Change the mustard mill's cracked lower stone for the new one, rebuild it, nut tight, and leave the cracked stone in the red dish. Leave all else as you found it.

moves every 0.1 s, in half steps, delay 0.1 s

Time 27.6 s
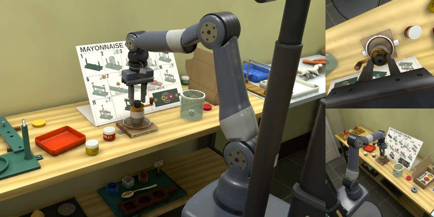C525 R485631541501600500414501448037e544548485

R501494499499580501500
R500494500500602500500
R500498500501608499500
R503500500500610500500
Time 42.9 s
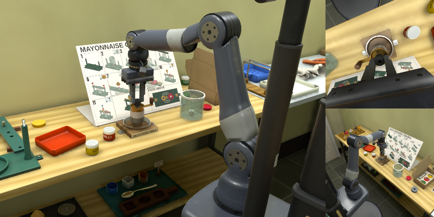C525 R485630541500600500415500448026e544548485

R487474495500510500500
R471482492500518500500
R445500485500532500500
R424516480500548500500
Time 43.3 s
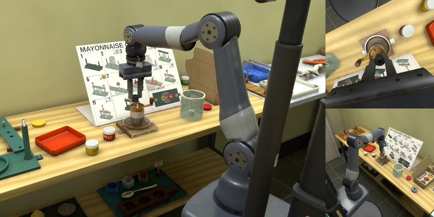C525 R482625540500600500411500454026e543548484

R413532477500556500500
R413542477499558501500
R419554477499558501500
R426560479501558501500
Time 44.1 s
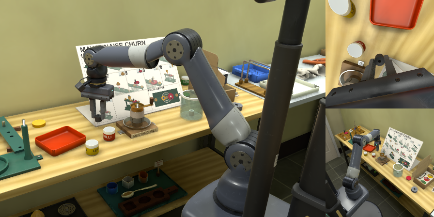C525 R449644532500600500404500529026e518564490

R485528495500518503500
R494522497499508501500
R500518500500502500500
R503516500
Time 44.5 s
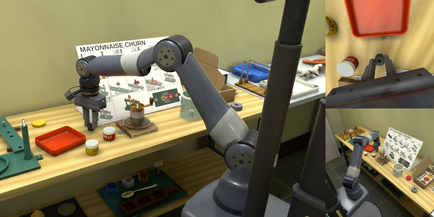C525 R442653530500600500412500548026e513568491

hold
R501502499
hold
hold
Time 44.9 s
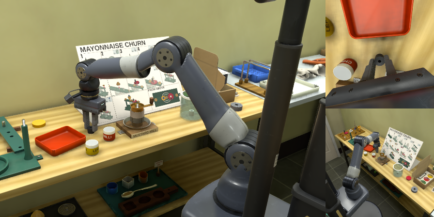C525 R442656530500600500412500548026e513569491

R503500500500500500518
hold
hold
hold
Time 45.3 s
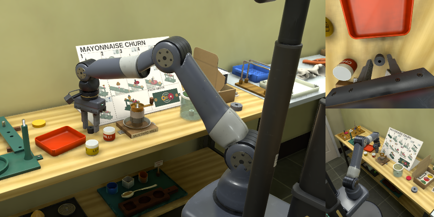C525 R442656530500600500412500548044e513569491

R503494500
R503482500
R503468500
R510454502501508504500
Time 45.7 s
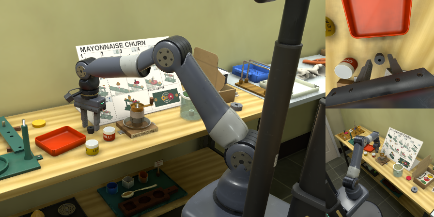C525 R442654530500600500412500548044e513568491

R521442505503516509530
R539432510504530513500
R555426515502542517500
R569436518499548523500
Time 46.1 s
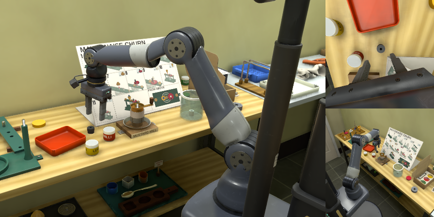C525 R448641531493600503422493562061e521561489

R578448520496550525500
R587462520491548525500
R590472520486546524500
R593480520482546522500
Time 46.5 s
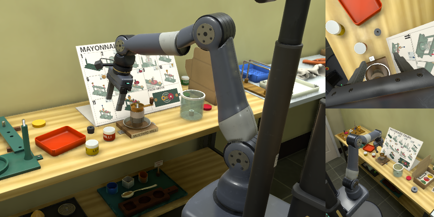C525 R465631536475597504452484586074e540549483

R591486519479544522500
R586492519478540520500
R573498517477534516500
R539518510483522511500
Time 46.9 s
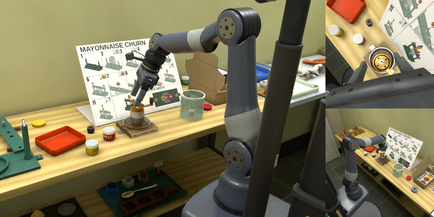C525 R484628540460592499484494599074e555544478

R507538505491512505500
R489546500496504501500
R482544498
R482538498
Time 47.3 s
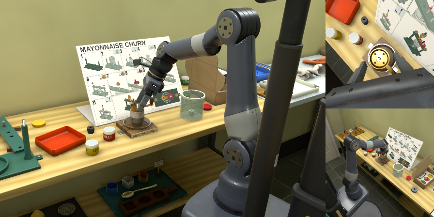C525 R486636541457590496492500600074e556544481

R486530499
R493516498
hold
hold
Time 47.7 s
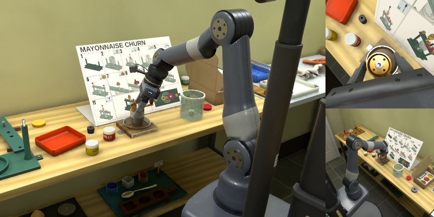C525 R483641540457590496492500600074e553546484

hold
R501498501500500500469
hold
hold
R501500499
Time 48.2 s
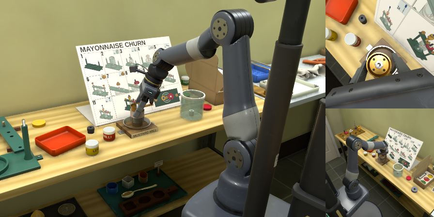C525 R483641541457590496492500600061e553546484

hold
hold
R501494499
R501482499
R501468501
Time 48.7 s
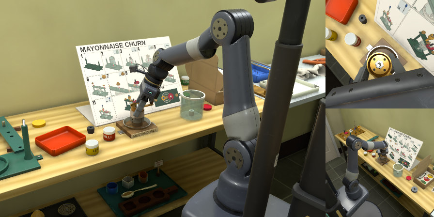C525 R483641540457590496492500600053e553546484

R501458501
R503452500
R501450499
R501456499
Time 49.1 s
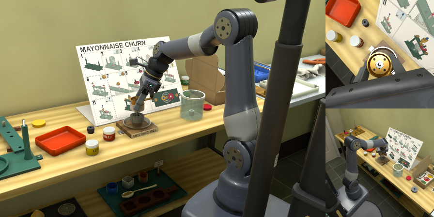C525 R483633541457590496492500600053e555544481

R500464500
R503476500
hold
hold
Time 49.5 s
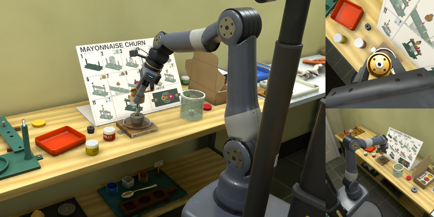C525 R483626541457590496492500600053e556544479

hold
hold
R515492502500504500500
R535492503500510500500
R559508505500520500500
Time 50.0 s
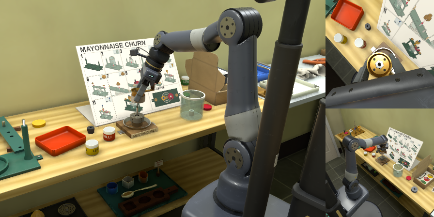C525 R484625541457590497493500600053e557543478

R576530509500526500500
R580552510500530500500
R579568509500530500500
R576576509500530500500
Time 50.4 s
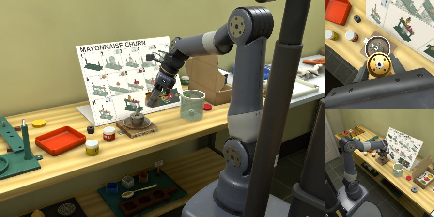C525 R499632542457590505511500599053e563542474

R573574508501528499500
R561562507500524497500
R544548503499518499500
R525536501500510500500
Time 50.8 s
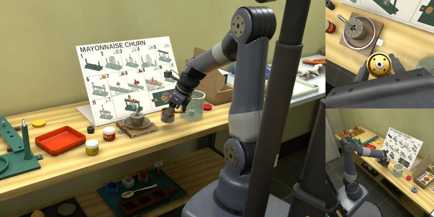C525 R514648544459590514531500595053e564542475

R511524500
R504518502500502500500
R503516500
R501510499
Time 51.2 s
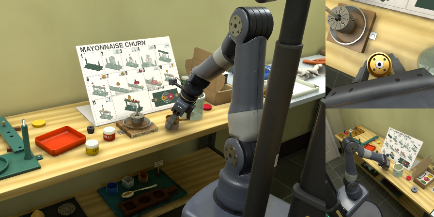C525 R518654545459590516536500593053e564543479

hold
hold
R500498500
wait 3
R501500499500500500520
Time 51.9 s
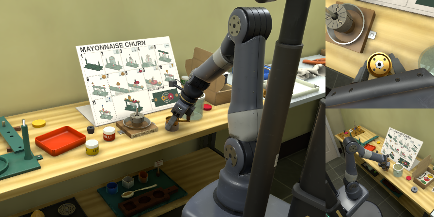C525 R518656544459590516536500593053e563543479

hold
hold
hold
R501498501
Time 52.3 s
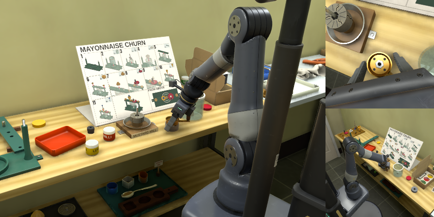C525 R518656544459590516536500593073e563543479

R504490499
R510478496
R517464492
R522452491
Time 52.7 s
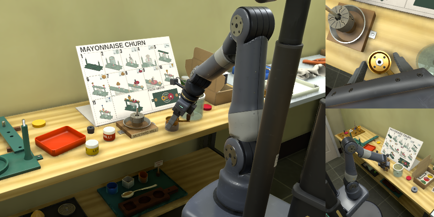C525 R519652544459590516536500593073e564542477

R517446489500502500500
R505448490500504500500
R471460489501512501500
R434472490501522501500
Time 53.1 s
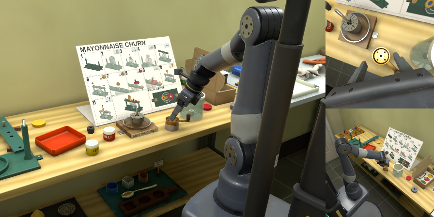C525 R521641542460590517539500592073e568541467

R411480490501528501500
R403482489500530503500
R404482488501530504500
R411484490501528504500
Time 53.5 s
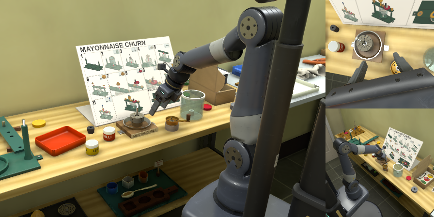C525 R501637539463589526557500582073e567541466

R427498497501522504500
R446518506501516501500
R467532511
R477540513
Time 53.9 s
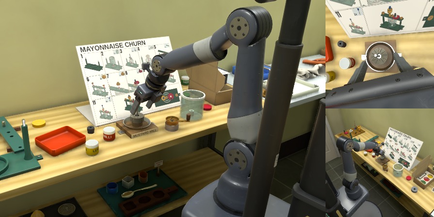C525 R487638539466588532568499573073e560542470

R484538515
R488532511
R495518507
R500506503
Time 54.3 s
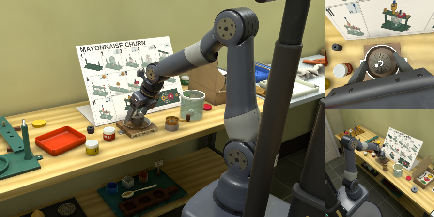C525 R483646542466588532568500573073e554543476

hold
hold
R501498499500502500471
hold
hold
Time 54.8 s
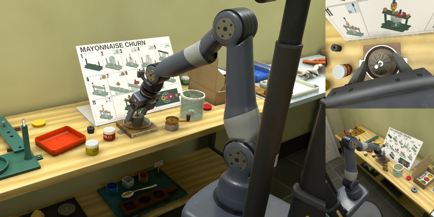C525 R483646542466588533569500573070e553544477

hold
hold
hold
R501494501
R501482501
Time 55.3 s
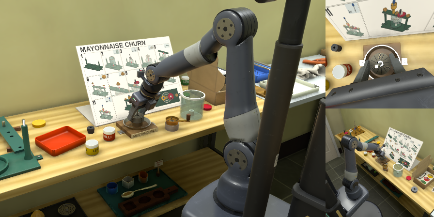C525 R483646542466588533569500572052e553544476

R500464500
R501448499
R501440499
R501438501
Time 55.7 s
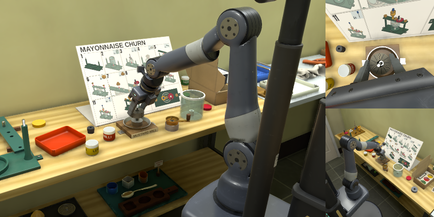C525 R483639542466588533569500572052e556543474

R501442501
R501452499
R501466499
R500482500
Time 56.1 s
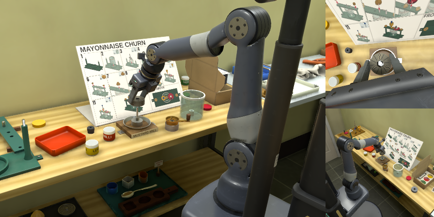C525 R483628542466588533569500572052e560542470

hold
hold
hold
hold
R490500493499496501500
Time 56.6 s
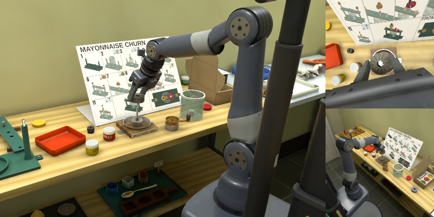C525 R483625542466588533569500572052e561541469

R475500485499492501500
R454498471500490500500
R438498462501486501500
R425500452501482501500
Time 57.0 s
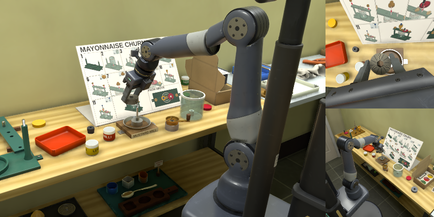C525 R476626538464588530564500576052e559542470

R420502449500482500500
R417504449499482501500
R417506449499482501500
R417508449499480501500
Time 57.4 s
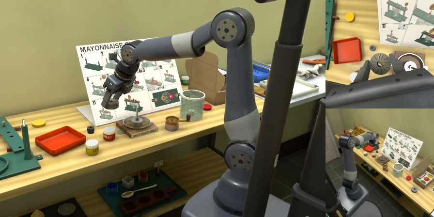C525 R458627527460588525554500584052e551543472

R418508447500480500500
R418506447501480501500
R418506447501482501500
R424506453499484501500
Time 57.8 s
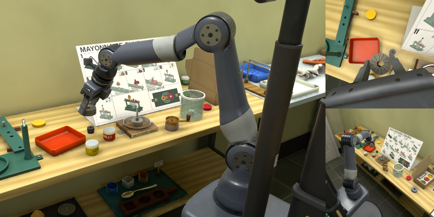C525 R439629515457588519541500591052e540547473

R432506456499484501500
R450504467499488501500
R470500479500492500500
R486498491
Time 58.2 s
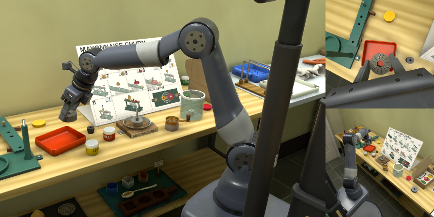C525 R426630507455588514531500595052e529552473

hold
hold
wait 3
R504496502
hold
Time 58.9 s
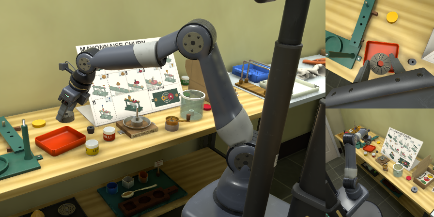C525 R424630506455588514530500595052e528552473

hold
hold
R493510501
R484526504
R476546503
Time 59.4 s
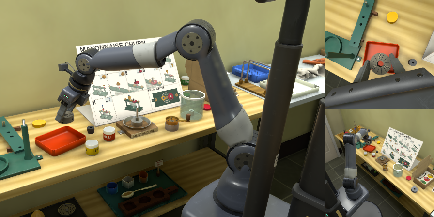C525 R423632506455588514530500595052e527553474

R470560503
R477564502
R491558503
R501546501
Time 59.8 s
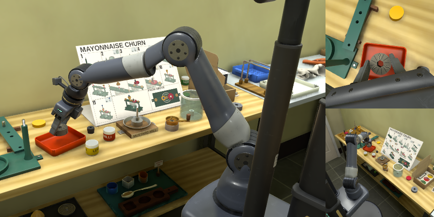C525 R417646507455588514530500595052e519558476

R503538500
R503524500
R503512500
R503508500
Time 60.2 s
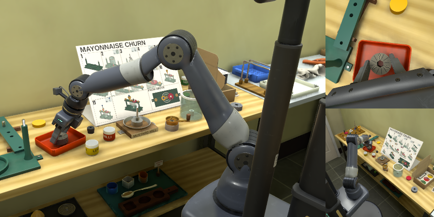C525 R417653507455588514530500595052e516561477

R503508500
hold
hold
R503500500499500501510
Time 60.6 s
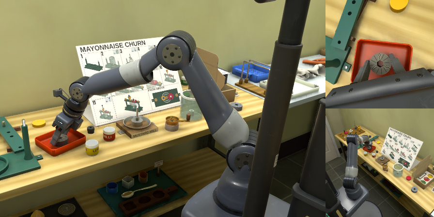C525 R417655507455588514530500595052e515562477

R503500500499500501508
hold
hold
R503494500
R503482500
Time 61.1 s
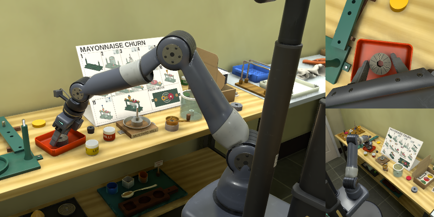C525 R417655507455588514530501595060e515562477

R503466500
R506452500
R515444502500500500512
R544448503500502500500
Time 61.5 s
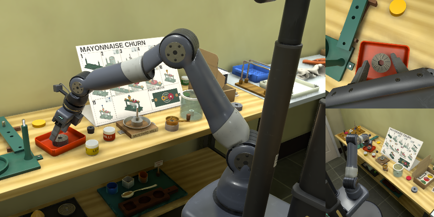C525 R418649507455588514530501595060e517560476

R573456506500504500500
R593462506500506500500
R600464508500506500500
R604466510500506500500
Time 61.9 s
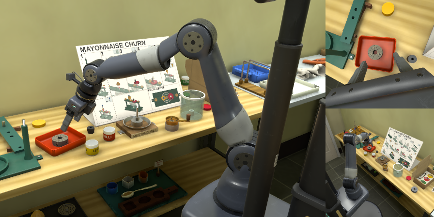C525 R431639508455588515533501594072e530551474

R606468511
R606472514501504499500
R606478517501506499500
R607482521499506499500
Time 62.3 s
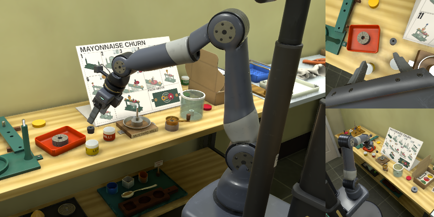C525 R454632510455588517536500593072e550543469

R605486522499504499500
R607492527500504500500
R604496529500504500500
R604500532499506499500
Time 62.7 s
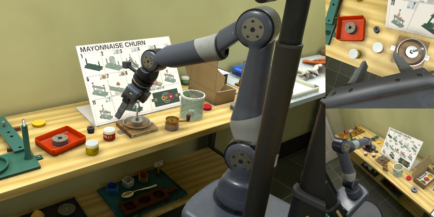C525 R477629515456588518539500592072e567540463

R603502535
R603502535501504499500
R602504534501504499500
R601504535501504499500
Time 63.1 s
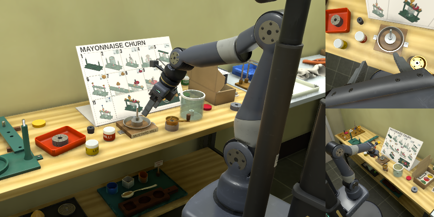C525 R499629522457588520542501591072e576541454

R601504535499504499500
R603502535499506499500
R602502536
R602504539501504499500
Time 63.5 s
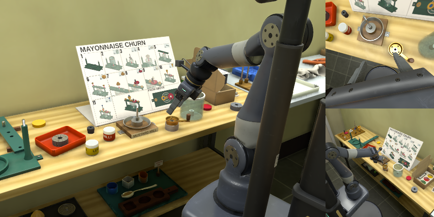C525 R521630529457588521545501589072e577541447

R600504541501504499500
R599504545501504499500
R599506550499504499500
R596508556499504499500
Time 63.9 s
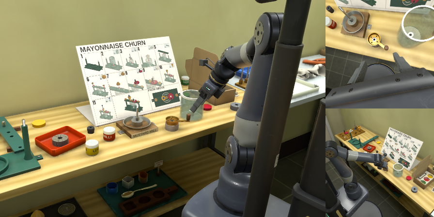C525 R543630537458588523548500588072e571541448

R591506563
R588508568501502499500
R585510571
R579510577500502497500
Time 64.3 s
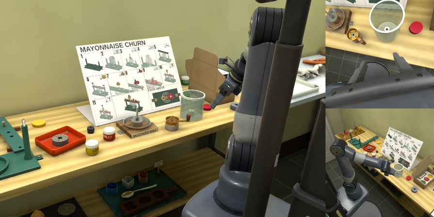C525 R563632550458588523549501587072e572540463

R576512582
R568512585500502500500
R563512586
R560512589
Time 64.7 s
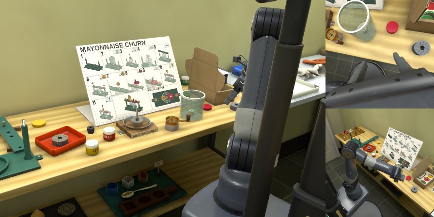C525 R580635567459588523550501587072e579543482

R559514587
R556512584
R552510577
R539508557
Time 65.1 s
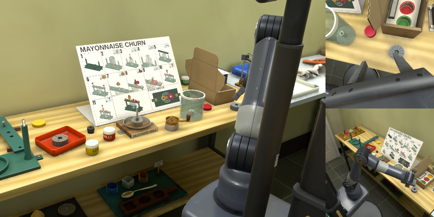C525 R593637585459588523550501587072e588551500

R524506535
R511500517
hold
hold
